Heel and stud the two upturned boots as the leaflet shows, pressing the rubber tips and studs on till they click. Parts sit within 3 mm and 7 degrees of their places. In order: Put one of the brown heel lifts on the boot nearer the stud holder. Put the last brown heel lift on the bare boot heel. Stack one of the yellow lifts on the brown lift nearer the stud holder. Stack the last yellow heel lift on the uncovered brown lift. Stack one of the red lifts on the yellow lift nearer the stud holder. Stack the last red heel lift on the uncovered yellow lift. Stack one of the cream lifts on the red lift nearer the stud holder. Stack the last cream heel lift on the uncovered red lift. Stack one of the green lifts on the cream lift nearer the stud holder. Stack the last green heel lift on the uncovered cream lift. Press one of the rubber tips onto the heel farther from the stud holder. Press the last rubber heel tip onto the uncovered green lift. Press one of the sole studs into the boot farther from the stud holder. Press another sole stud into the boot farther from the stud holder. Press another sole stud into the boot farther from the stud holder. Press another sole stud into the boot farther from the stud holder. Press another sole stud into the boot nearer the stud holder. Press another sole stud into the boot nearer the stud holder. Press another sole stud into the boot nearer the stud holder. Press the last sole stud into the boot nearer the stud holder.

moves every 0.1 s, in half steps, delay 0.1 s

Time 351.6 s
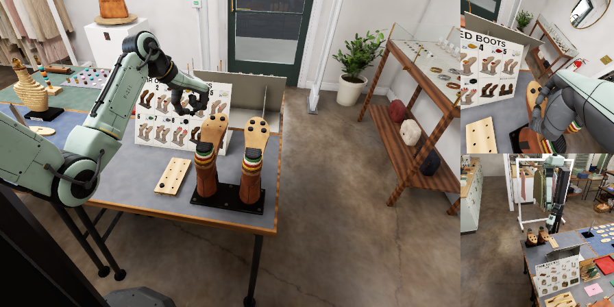C540 R472606426500600500586500552004t522538629i524569631m508553576r487551568e421586335

R565504502500498500500
R563512502
R559520500502498498500
R542526500
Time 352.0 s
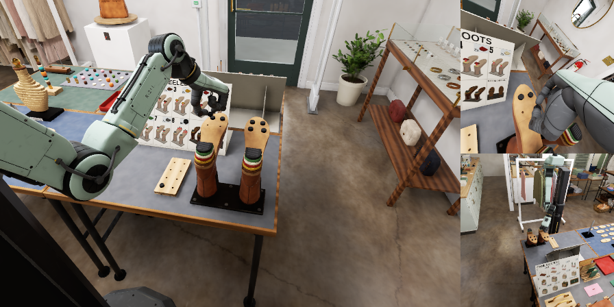C540 R486608427499600499585501553004t522538629i524569631m508553576r487551568e427584337

R522530499
R506520499
R500506500
hold
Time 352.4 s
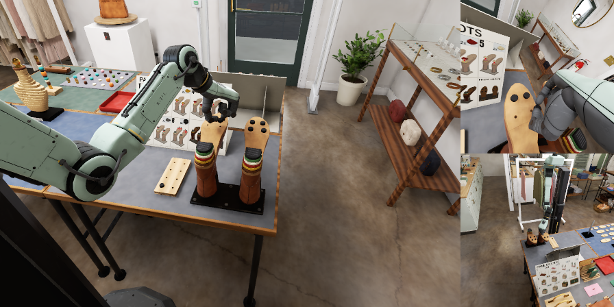C540 R492613427500600500584500553004t522538629i524569631m508553576r487551568e429584336

hold
hold
hold
hold
R496506503496500503500
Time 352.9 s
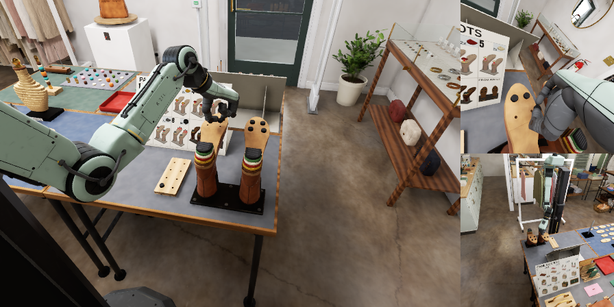C540 R492613427500600500585500553004t522538629i524569631m508553576r487551568e429584336

R495514505494500503500
R499514504496500503500
R500510500
R502506498
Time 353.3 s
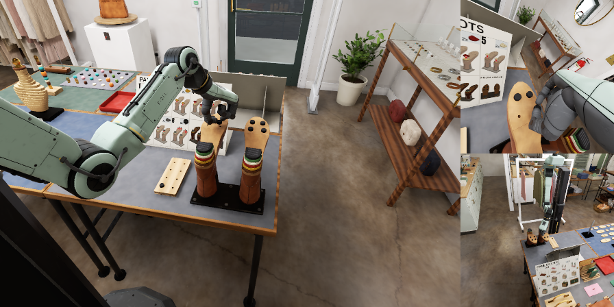C540 R492616428498600497585503553004t522538629i524569631m508553576r487551568e429583338

R502504498
R504504499
hold
R502502500
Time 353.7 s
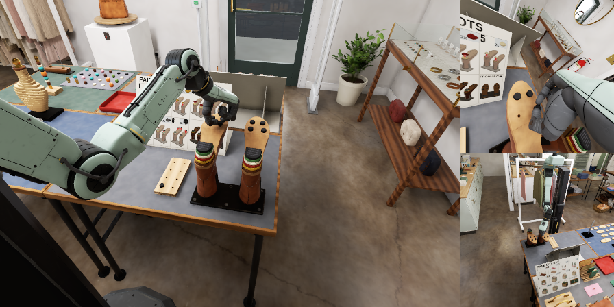C540 R492617427498600497585503553004t522538629i524569631m508553576r487551568e430584337

R500504500
R498504498
R498504498
R500502500
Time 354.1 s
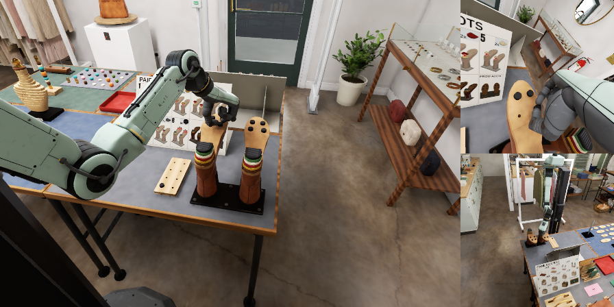C540 R492617427499600497585503553004t522538629i524569631m508553576r487551568e429584337

hold
hold
R500504500
R500506500
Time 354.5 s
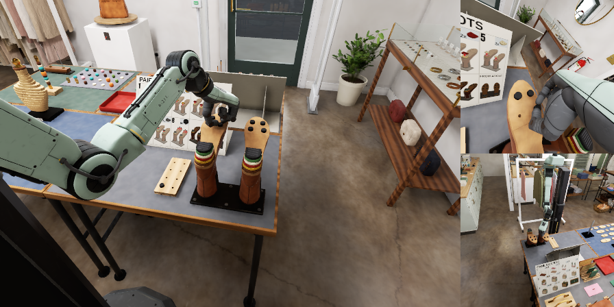C540 R492618428498600497585503553004t522538629i524569631m508553576r487551568e429584337

R500508500
R500508500
R500508498
hold
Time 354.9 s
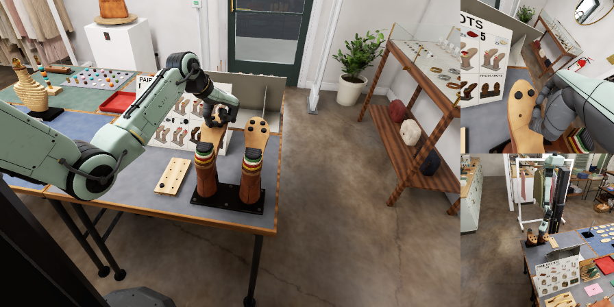C540 R492619428499600498584502553004t522538629i524569631m508553576r487551568e429584337

hold
R500506500t501504498i501496498
R500502500t500501500i500500501
R500498500t500499500i500501500
R500492500
R500482500t500498500i500502500
R498470498t500497500i499507500m500499505r500498505
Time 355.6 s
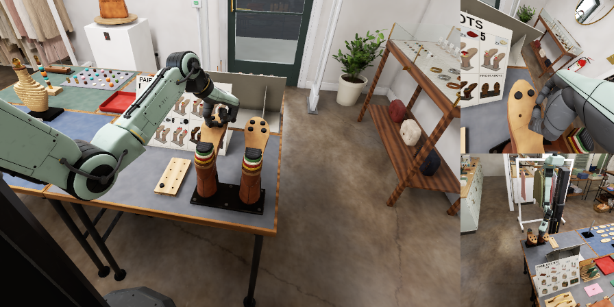C540 R492618428498600497585503553005t522537629i524569631m508553576r487551568e429584337

R487458496t500497500i499507499m500498508r500499506
R471452496500498500500t500499500m500498509r500499507
R442462490t501501500m499500507r500499506
R415478485500498500500m499501505r500499505
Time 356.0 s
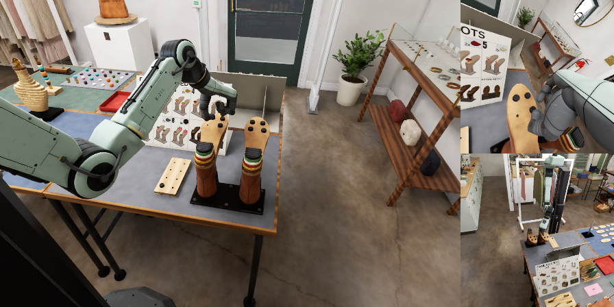C540 R489610427499600498584502554011t522534629i523576630m508551584r487550574e429583338

R401488483502496500500t500501500
R397496481502496500500m500501502
R402514479500496500500r500500501
R409534480500496500500
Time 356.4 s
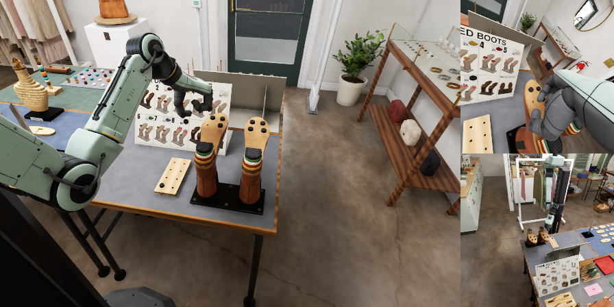C540 R469606423500600499583500556010t522536629i523577630m508552589r487549579e420588331

R422558478
R440576476500496502500
R454588474
R462592473500498502500
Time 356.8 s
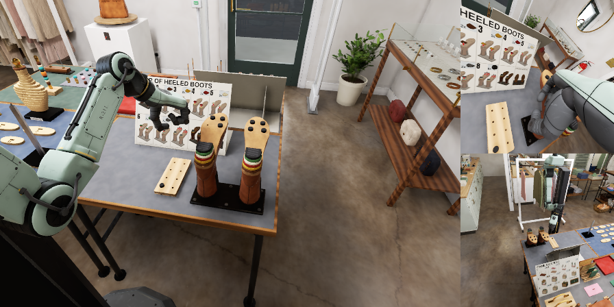C540 R452618418500600500581500558010t522536629i523577630m508552589r487549580e412592319

R466592474500496500500
R470592474
R470594472502498500500
R468594472502496502500
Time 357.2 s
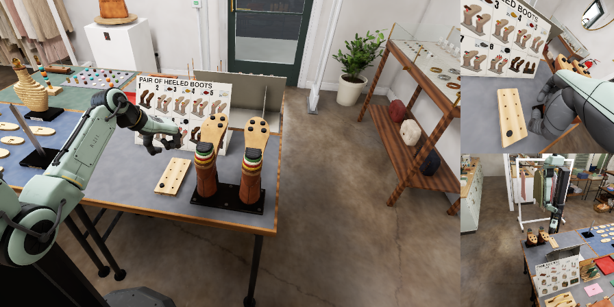C540 R445638413500600499580500560010t522536629i523577630m508553589r487549580e408594308

R473588475
R477580481500498500500
R487558490
R493536495
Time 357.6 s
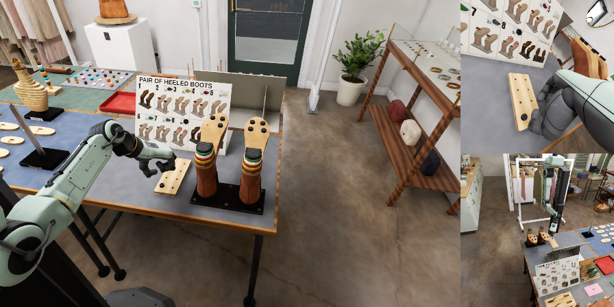C540 R439658407500600500579500561010t522536629i523577630m508553589r487549580e407595300

R498520498
R500510500
hold
hold
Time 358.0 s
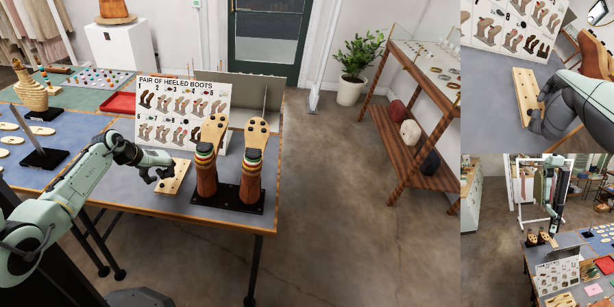C540 R438663407500600500579500562010t522536629i523577630m508553589r487549580e407595300

hold
R500518498
R500534498
R500536500
